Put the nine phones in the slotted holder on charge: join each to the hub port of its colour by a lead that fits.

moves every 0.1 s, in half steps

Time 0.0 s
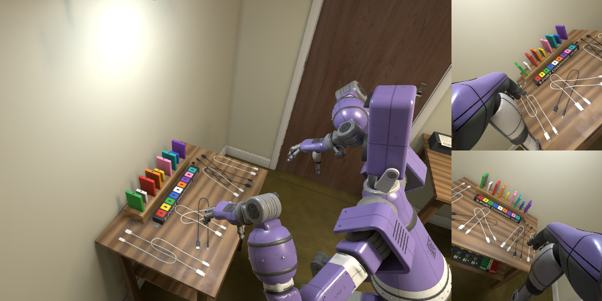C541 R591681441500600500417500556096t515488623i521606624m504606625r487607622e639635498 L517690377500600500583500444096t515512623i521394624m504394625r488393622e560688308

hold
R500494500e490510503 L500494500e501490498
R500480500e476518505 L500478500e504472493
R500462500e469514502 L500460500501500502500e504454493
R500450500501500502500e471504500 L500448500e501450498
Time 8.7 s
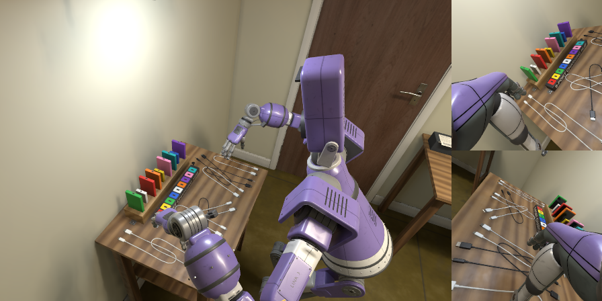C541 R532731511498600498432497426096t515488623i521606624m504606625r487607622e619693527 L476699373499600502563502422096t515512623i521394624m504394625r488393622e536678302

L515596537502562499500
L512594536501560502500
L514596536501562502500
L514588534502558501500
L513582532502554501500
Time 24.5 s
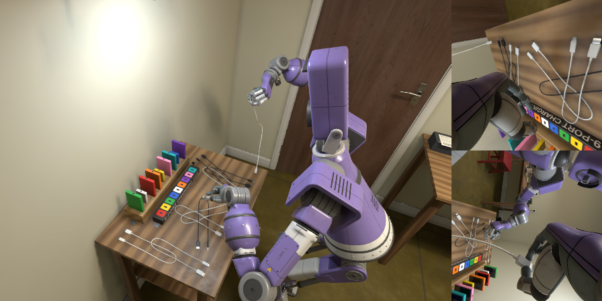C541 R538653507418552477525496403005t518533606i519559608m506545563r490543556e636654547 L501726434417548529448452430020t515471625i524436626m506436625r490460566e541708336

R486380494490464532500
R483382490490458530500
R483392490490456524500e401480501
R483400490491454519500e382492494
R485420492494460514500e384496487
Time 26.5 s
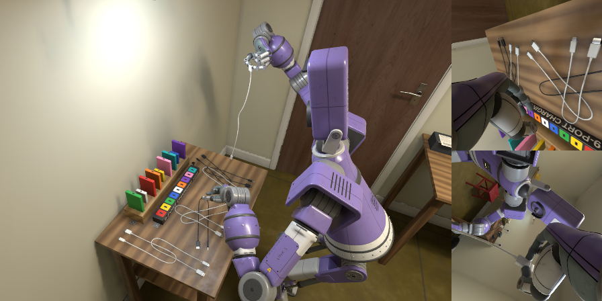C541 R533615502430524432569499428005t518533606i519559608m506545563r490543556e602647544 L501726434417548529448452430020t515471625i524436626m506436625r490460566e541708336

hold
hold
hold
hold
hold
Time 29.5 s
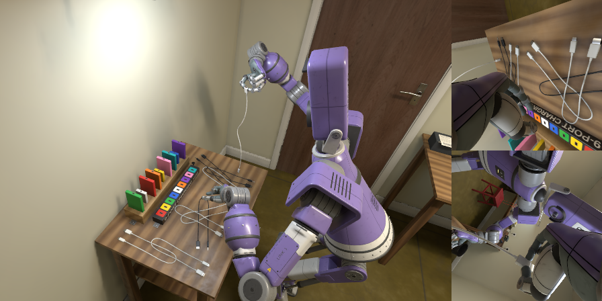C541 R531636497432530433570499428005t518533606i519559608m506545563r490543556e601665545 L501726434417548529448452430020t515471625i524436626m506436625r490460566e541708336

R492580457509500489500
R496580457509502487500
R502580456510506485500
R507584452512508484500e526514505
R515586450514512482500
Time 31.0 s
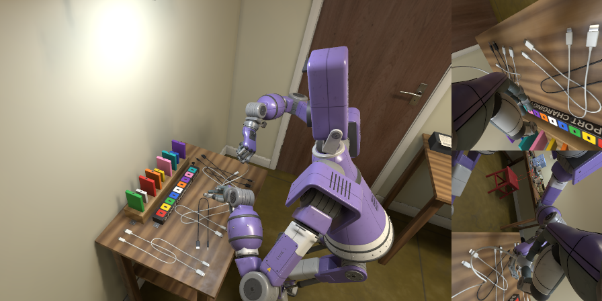C541 R530703465449584482522493403005t518533607i518559609m506545563r490543556e600677544 L503727439414533538450441437020t515471625i524436626m506436625r490460566e543710337

R449562489510542468500e438500478 L517516539495532547500
R443562497514538467500 L519516538495534547500
R437562505517534464500 L520516540493534550500
R434558516523526464500 L516514541495534549500
R432556525528520465500 L516516541495532547500
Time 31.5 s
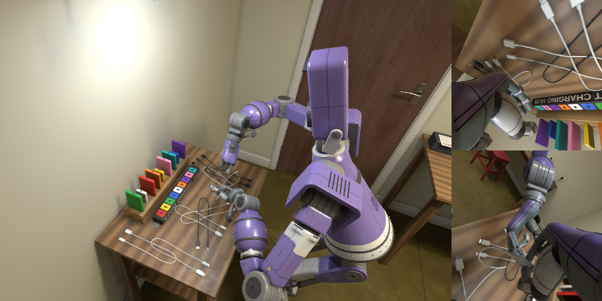C541 R516720466475597507491505401005t518533607i518559609m506545563r490543556e582677535 L507729450421500561464419454020t515471625i524436626m506436625r490460566e546714339

R432550532530512465500 L515514539495532547500
R434546533530506467500 L515514539493532548500
R445538528525504472500 L513512538494532545500
R458528522521502479500 L510512537495530541500
R479516514511500489500 L508510527497524532500
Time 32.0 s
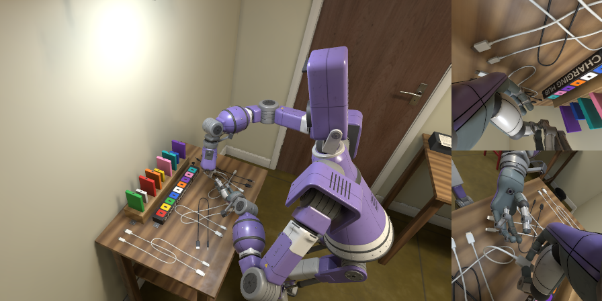C541 R502731474502595530489530405005t518533607i518559609m506545563r490543556e564675520 L511732461446476581489407465020t515471625i524436626m506436625r490460566e544715342

L507506519496516524500
L505504511497508513500
R499498498 L502500506499504504500
hold
L499500498500500500500
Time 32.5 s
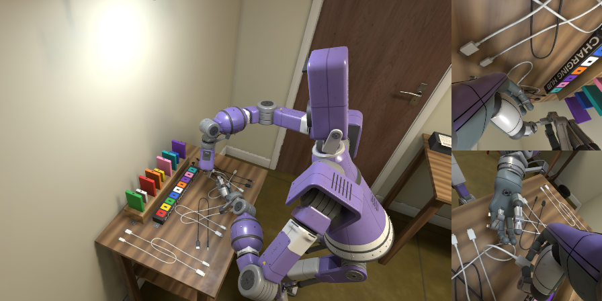C541 R501731475503595532490532406005t518533607i518559609m506545563r490543556e562675519 L513732464455472585497406467020t515471625i524436626m506436625r490460566e543715343

hold
hold
L488498516503500495500
L477494529504502493500
L475490536505502495500
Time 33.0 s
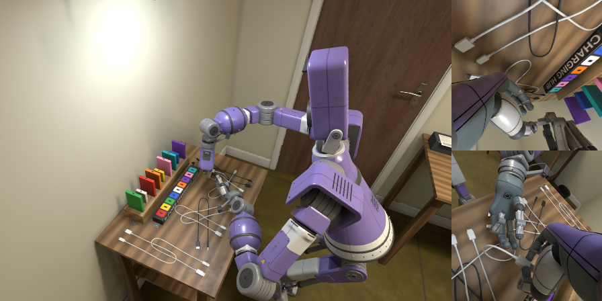C541 R501731475503595532490532406005t518533607i518559609m506545563r490543556e562675519 L511732466455472585494406466020t515471625i524436626m506436625r490460566e541715346

L476492532503502497500
L479492529
L480492524t500497500i500503500m500503500
L488494516t500494500i500505500m500505500
Li500505500m500505500
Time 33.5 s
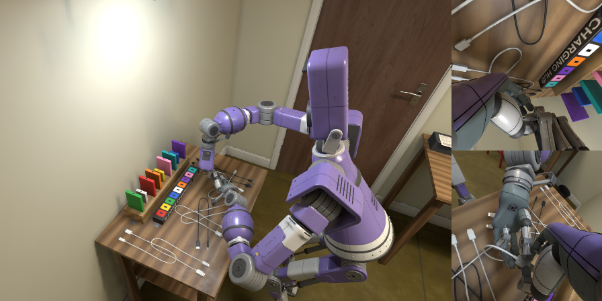C541 R501731475503595532490532406005t518533607i518559609m506545563r490543556e562675519 L506730473455471585493407464015t515468625i524438626m506438626r490460566e536714352

Lt500495500i500506500m500505500
L500500500t500495500i500506500m500505500
Lt500495500i500506500m500505500
Lt499500500i500505500m500501500
Lt501485494i498508497m500507496r500500498
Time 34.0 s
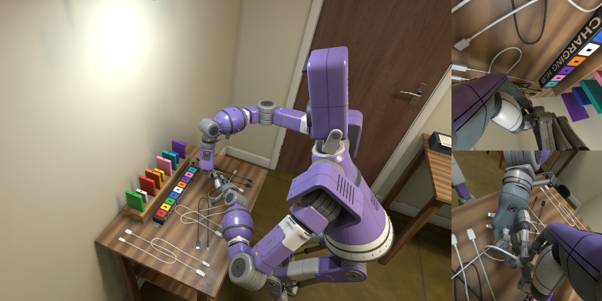C541 R501731475503595532490532406005t518533607i518559609m506545563r490543556e562675519 L506730473455471585493407464005t515464625i524445626m506443626r490460566e536714352

Lt503469486i496514493m499514492r500500497
Lt506460477i495519489m499519488
Li496520490r500500497
Lt506461478i496521490m499520489r500500497
hold
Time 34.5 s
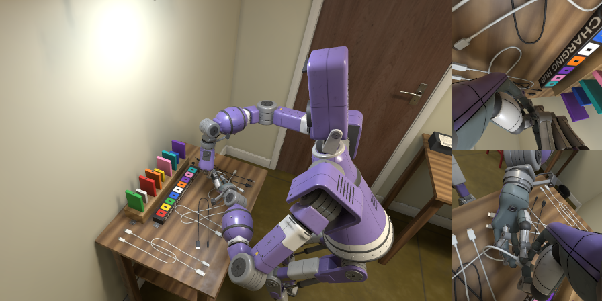C541 R501731475503595532490532406005t518533606i518559609m506545563r490543556e562675519 L505730473455471585493407464001t515461624i523445625m505444625r490460562e536714352

Lt506462478r500500497
R500500500
Rt500512494i502488493 Lr500499497
Rt500504498i501496498
Rt500499500i500501500
Rt500498500 Lr500499498
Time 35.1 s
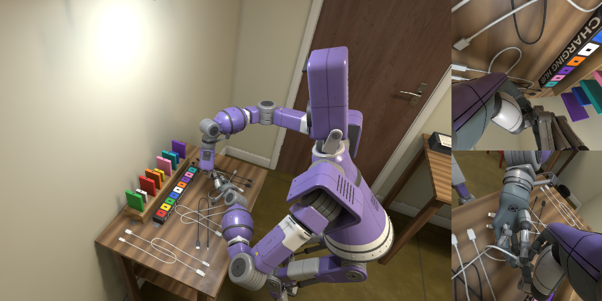C541 R501731475503595532490532406005t518533607i518560609m506545563r490543556e562675519 L505730473455471585493407464001t515461624i521445626m507445625r490459558e536714352

Rt500497500i500502500
Rt500497500i500502499
Rt500495500i499507499m500499502r500499501
Rt500495500i499508499m500499505r500499505
Ri499505499m500498507r500499505 Lt504463479i497523489r500499500
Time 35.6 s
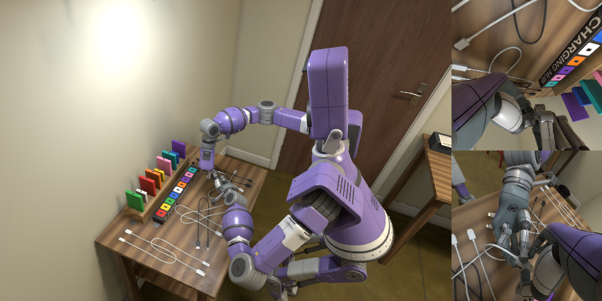C541 R501731475503595532490532406014t518527606i517567608m506544565r490542557e562675519 L506730473455471585493407464001t516461624i521444626m507445625r490458556e536714352

Rm500499507r500499505
Rm500500506r500499505
Rr500499504 Li495520490
Rr500499503
Rm500500501
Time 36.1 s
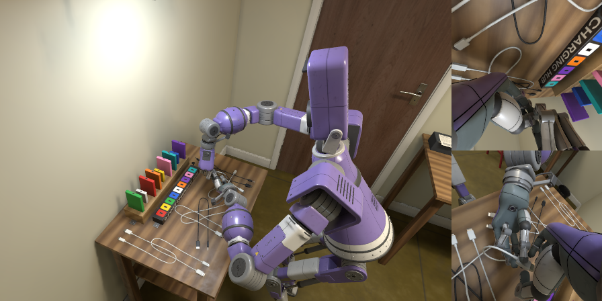C541 R501731475503595532490532406016t518525606i517569608m506543573r490541565e562675519 L506730473455471585493407464001t515461624i522445626m507445626r490457556e536714352

R498498501m500500501 Li496522489
R493490498e495486497
R489478499
R488468510 Li495520490m498520488
R494464529500502500500 L500500500499500498500
